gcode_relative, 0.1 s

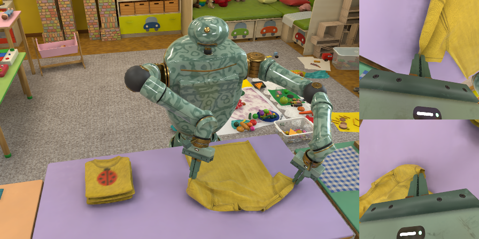R 550 -172 829, 30 -29 -91, -68 -73 1, 2. L 614 236 767, -22 -15 -97, -80 -53 26, 3. Base. Camera 1423 -425 1683, -81 19 -55, 23 97 -1

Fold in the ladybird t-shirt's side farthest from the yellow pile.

T1 G91 G1 X0.4 Y0.0 Z-1.1 A0.3 B0.2 C0.0 S0.3
T2 G91 G1 X0.0 Y0.0 Z0.0 A0.0 B0.0 C0.0 S0.0
